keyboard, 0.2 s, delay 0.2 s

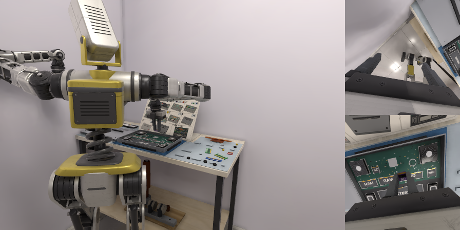R -88 342 1208, 5 99 11, 89 0 -45, 21. L -614 133 1109, 0 100 0, 99 0 15, 110. Base. Camera 427, 1 20 98, 100 -3 0

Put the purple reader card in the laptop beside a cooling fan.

R> a25 f14 w20 k1 e1 x8
